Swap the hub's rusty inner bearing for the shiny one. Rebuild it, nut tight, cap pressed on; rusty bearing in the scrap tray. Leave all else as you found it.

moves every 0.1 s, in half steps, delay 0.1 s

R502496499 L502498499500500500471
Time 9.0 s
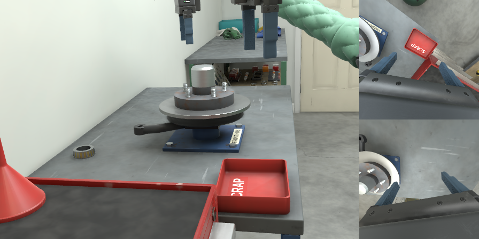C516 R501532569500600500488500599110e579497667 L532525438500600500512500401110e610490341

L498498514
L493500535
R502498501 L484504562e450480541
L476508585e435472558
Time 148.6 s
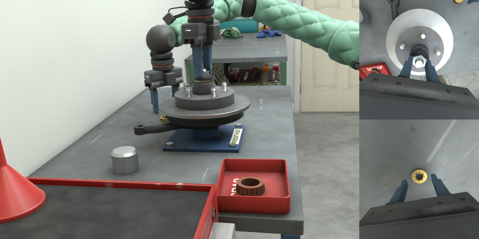C516 R482583563500600500584500555061e563506658 L510547513500600500572500569031e563480399

L500498500502612501500
L501498502502612501500
L501498502502614501500e466560495
L501498502502612501500
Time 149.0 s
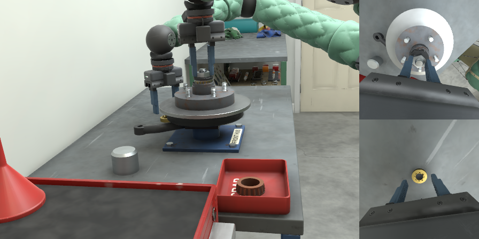C516 R482583563500600500584500555061e563506658 L510547513500600500600500492031e557490396

L504498501500614500500
L504498501502614501500e471556499
L504498501502616501500
L506498502500614500500
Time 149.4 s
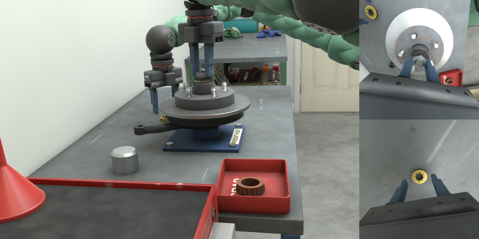C516 R482583563500600500584500555061e563506658 L509547513499600500559500420031e552500395

L506498502500604500500e476550504
L506498502501592498500
L506498500501578498500
L506498500500562500500e486530507
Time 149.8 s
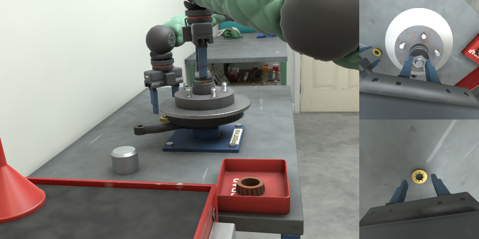C516 R482583563500600500584500555061e563506658 L509547514499600500496500400031e549508395

L506498500500548500500
L507498498501538498500
L507498498501530498500
L505498497500526500500
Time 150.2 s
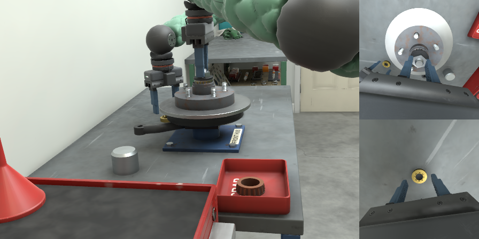C516 R482583563500600500584500555061e563506658 L509547514499600500469500405031e548510395

L505498497500520500500
hold
hold
L502498499500500500500
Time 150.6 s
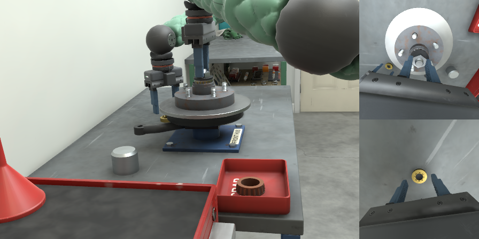C516 R482583563500600500584500555061e563506658 L509547514499600500465500406032e548511395

hold
hold
hold
L502498499500500500500
hold
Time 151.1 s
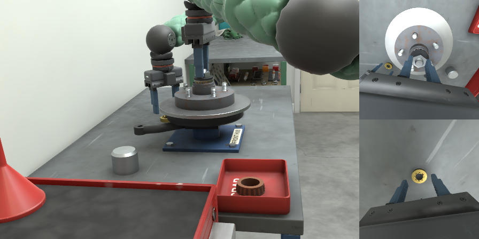C516 R482583563500600500584500555061e563506658 L509547514499600500466500406031e548511395

hold
hold
R502512499 L502498499500502500518
R502524499
R502516499
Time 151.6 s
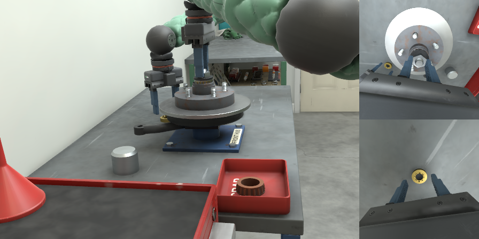C516 R482585563500600500584500555061e563507658 L509547514499600500467500406037e548511395

hold
hold
hold
R502498499
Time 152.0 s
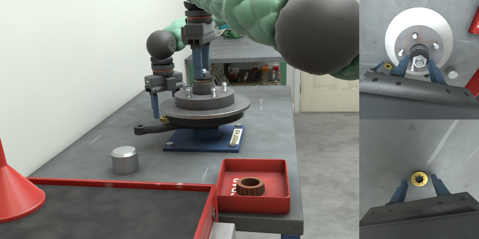C516 R482587563500600500584500555061e563507658 L509547514499600500466500406049e548511395

hold
hold
hold
R502496499500500500460
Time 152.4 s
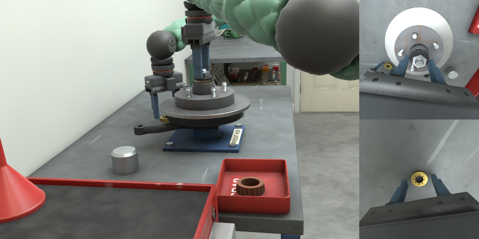C516 R482587563500600500584500555061e563507658 L509547514499600500466500406049e548511395

R502496499500500500460
R502496499502500501460
R502496499502500501467
hold
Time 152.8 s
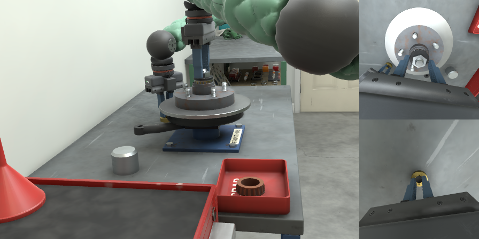C516 R482587563500600500584500555000e562507658 L509547514499600500466500406049e548511395

hold
hold
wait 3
R502494499500500500540 L505472497500500500532
R502492499500500500540 L505446495
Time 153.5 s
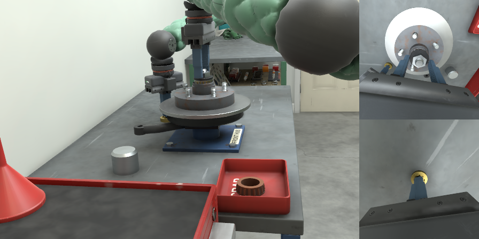C516 R482587563500600500584500555000e562507658 L509545514499600500466500406050e548510395

R502492499500500500540 L495440488502496501500
R502494499500500500540 L480452474500492500500
R501496496500500500531 L458488456500484500500e506502485
L439520441500478500500
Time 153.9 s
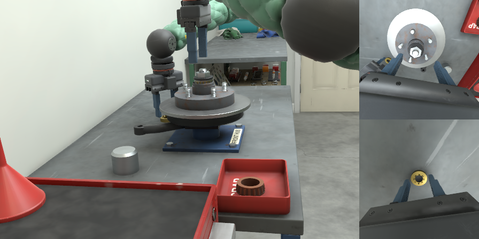C516 R482586563500600500584500555061e562507658 L504537509499600500473500404081e550506393

L429538430500474500500
L427540429500472500500
R504496501 L427540429500472500500
R504498501 L429540430500474500500
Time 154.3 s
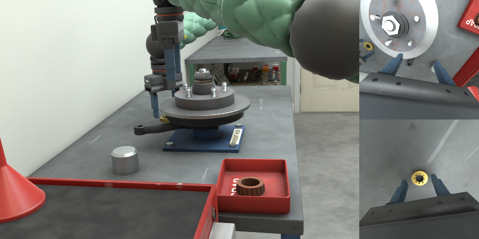C516 R482586563500600500584500555061e563507658 L488546494500600500493500400081e551513386

R502506499 L427542429499474502500e498530485
R502516499 L427542429499472502500e497530489
R502514499 L427544429499472502500e493532494
R502508499498500501460 L434550435500476500500e490538497
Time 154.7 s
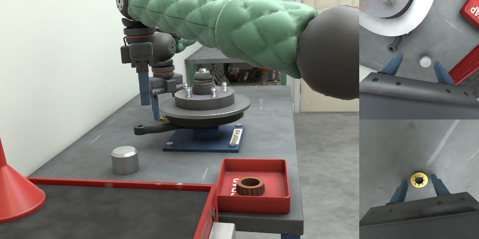C516 R482589563500600500584500555061e562508658 L471556479500600500514500401081e552518382

R502502499498500501460 L449558450500482500500e490540499
R502502499500500500460 L466566464499486502500e490542499
R502500499502500501490 L482554481501492502500e489536501
R502500499500500500490 L494538490
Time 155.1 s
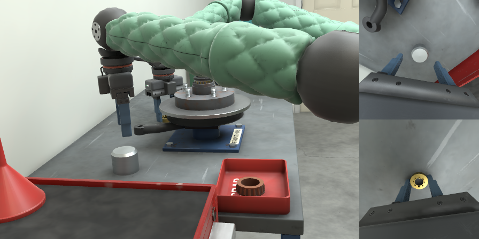C516 R482590563499600500584501555042e562509659 L462570471500600500524500403081e551525380

R502500499500500500490 L501522496
L502512499
L502502499
hold
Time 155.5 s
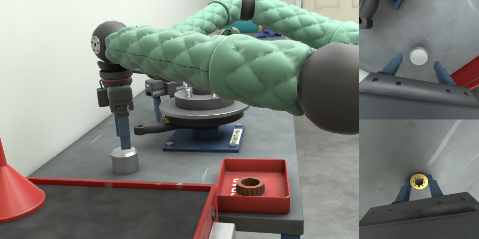C516 R482590563499600499584501555042e562509659 L462574470500600501525501403081e551527379

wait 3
R502476499
R504450499
R506420493e502472486 L502496499
R510404486e499464479
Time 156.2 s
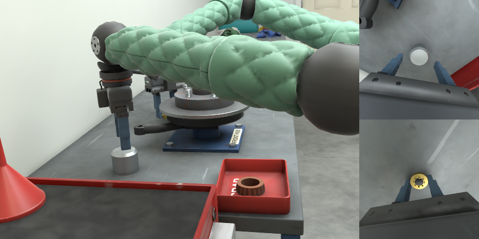C516 R482583563500600499584501554042e564505659 L462574470500600501524501403081e551527379

R517396473e498462477
R522398464e495462472
R527412451e489462464
R535418439e486462459
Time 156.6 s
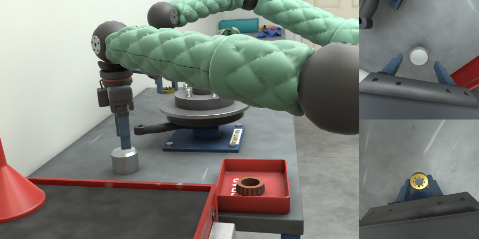C516 R485562557499600499584501555042e566496654 L462574470500600501524501403081e551527379

R541432430e482462456
R547442421e480464451
R549448416e477464446
R551454414e476466442
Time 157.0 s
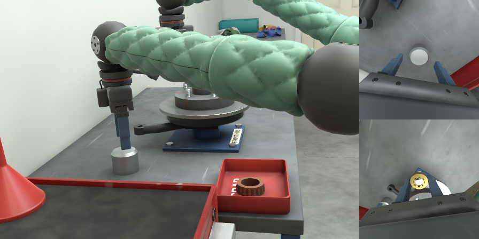C516 R494548541499600500584501555042e564486646 L462574470500600501524501403081e551527379

R551458414e476464440
R549458414e477466438
R545462423e480470441
R539470436e483478448
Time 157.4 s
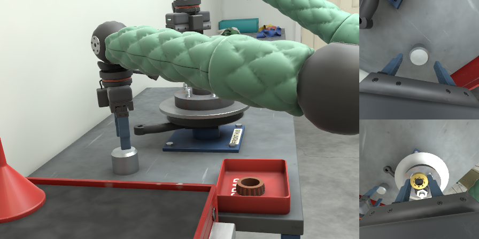C516 R505539522499600500584501555042e562477634 L462574470500600501524501403081e551527379

R526486455e481490462
R517502473
R509510488
R503508497
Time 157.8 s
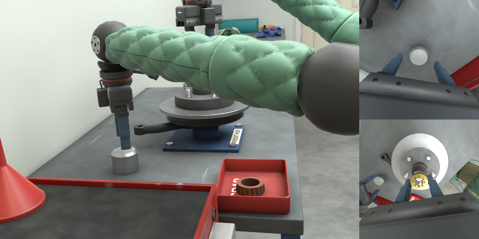C516 R510538514499600500584501554042e560475630 L462574470500600501524501403081e551527379

R502504501
hold
hold
R502496499
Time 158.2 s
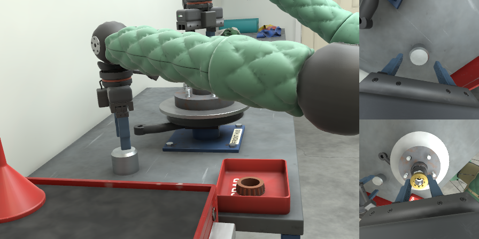C516 R510539514500600500584501555042e560475630 L462574470500600501524501403081e551527379

R502498499
R502510499501500498500
R502522501
R502528501
R502528499e484512490
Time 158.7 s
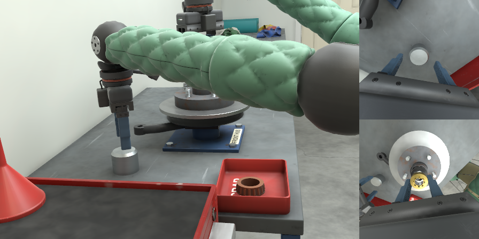C516 R510542514501600500584500555042e559477630 L462574470500600501524501403081e551527379

R502520499
R502510499
hold
hold
